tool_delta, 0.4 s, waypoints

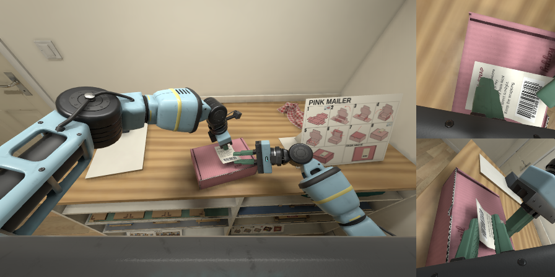R 111 460 343, -93 31 18, -16 -82 55, 20. L 75 480 416, 28 96 9, 27 1 -96, 0. Base. Head 0 46. Camera 569, 0 72 70, 100 0 0

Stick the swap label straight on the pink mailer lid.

R518491472499500498518 L498501507499500500501 B500500500
